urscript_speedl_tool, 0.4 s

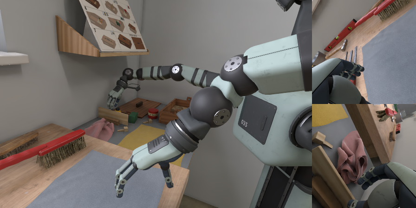R -204 360 943, -23 97 11, -38 2 -92, 30, tips 13 18 105, 20 60 105, 5 61 105, -8 34 56. L 7 272 290, 0 100 0, 99 0 13, 81, tips 13 10 103, 18 -89 104, 3 -89 105, -11 -90 102. Base. Camera 1259, 3 32 95, 99 -10 0

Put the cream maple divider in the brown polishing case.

speedl(in_tool([0.020, 0.007, 0.070, 0.00, 0.00, 0.00]), a=5) # right
rq_move(160) # right
set_thumb([0.000, 0.000, 0.000]) # right
set_index([0.000, 0.000, 0.000]) # right
set_middle([0.000, 0.000, 0.000]) # right
set_ring([0.000, 0.000, 0.000]) # right
speedl(in_tool([0.000, 0.000, 0.000, 0.00, 0.00, 0.00]), a=5) # left
rq_move(0) # left
set_thumb([0.000, 0.000, 0.000]) # left
set_index([0.000, 0.000, 0.000]) # left
set_middle([0.000, 0.000, 0.000]) # left
set_ring([0.000, 0.000, 0.000]) # left
set_base([0.000, 0.000, 0.000])
